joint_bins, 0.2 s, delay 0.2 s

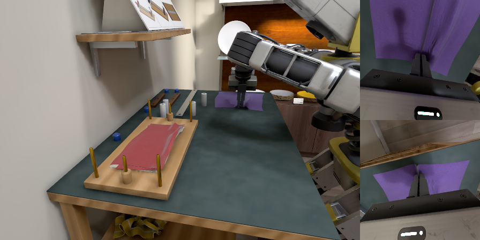R joints 97 99 -89 121 93 -98 -67, 297 -428 15, 0 0 -100, -100 0 0, 2. L joints 110 -20 -100 79 -69 66 6, 302 -227 19, 0 -21 -98, -100 -1 0, 2. Torso joints 253. Base. Camera 335 738 342, 23 -89 -39, -97 -23 -3

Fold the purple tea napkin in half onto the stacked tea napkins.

130 127 132 126 131 122 128 0 131 129 131 128 130 131 128 0 128 128 128 128
